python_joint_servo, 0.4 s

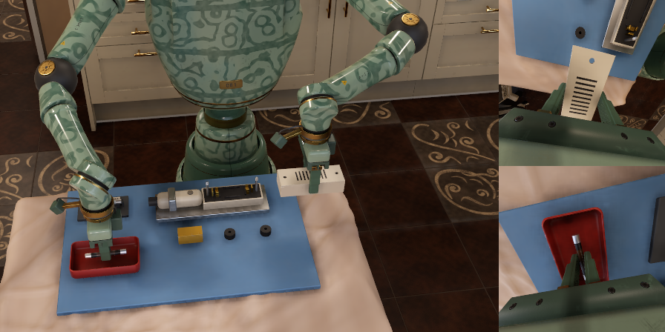R joints 63 37 -70 60 95 -92 -43, 556 -333 813, 0 -1 -100, -100 -2 0, 11. L joints 84 30 -93 91 110 -97 0, 496 136 917, -1 -1 -100, -100 2 1, 56. Torso joints 355. Base. Camera 1635 -178 1949, -75 11 -65, 15 99 0
right.servo_j([1.106, 0.640, -1.220, 1.045, 1.654, -1.606, -0.742])
right.gripper.move(0.011)
left.servo_j([1.470, 0.525, -1.625, 1.582, 1.913, -1.698, 0.003])
left.gripper.move(0.056)
torso.move(0.355)
base.move(0.000, 0.000, 0.000)

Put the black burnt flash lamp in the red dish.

right.servo_j([1.087, 0.618, -1.218, 1.001, 1.627, -1.567, -0.776])
right.gripper.move(0.008)
left.gripper.move(0.051)
